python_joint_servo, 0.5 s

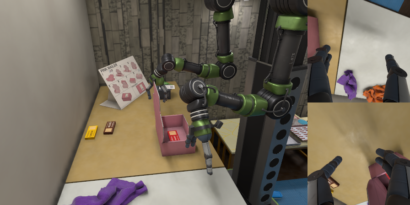R joints 7 -16 125 -21 -74 -147, 421 -298 126, 0 1 -100, -76 65 1, 81, tips 0 -50 145, 12 48 146, -12 48 147. L joints -4 -4 117 -43 -109 -102, 442 267 141, 0 0 -100, 0 100 0, 126, tips 0 75 146, 12 -74 146, -12 -74 147. Torso joints 707. Base. Camera 748 792 643, -24 -87 -43, -96 29 -4
right.servo_j([0.128, -0.283, 2.184, -0.362, -1.292, -2.567])
right.gripper.move(0.081)
right.move_thumb(0.000, -0.050, 0.145)
right.move_index(0.012, 0.048, 0.146)
right.move_middle(-0.012, 0.048, 0.147)
left.servo_j([-0.073, -0.073, 2.042, -0.746, -1.902, -1.773])
left.gripper.move(0.126)
left.move_thumb(0.000, 0.075, 0.146)
left.move_index(0.012, -0.074, 0.146)
left.move_middle(-0.012, -0.074, 0.147)
torso.move(0.707)
base.move(0.000, 0.000, 0.000)

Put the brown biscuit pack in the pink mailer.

right.servo_j([0.128, 0.109, 1.802, -0.247, -1.238, -2.762])
right.gripper.move(0.082)
right.move_index(0.012, 0.049, 0.146)
right.move_middle(-0.012, 0.049, 0.147)
left.servo_j([-0.073, -0.075, 2.046, -0.746, -1.902, -1.773])
left.move_thumb(0.000, 0.075, 0.145)
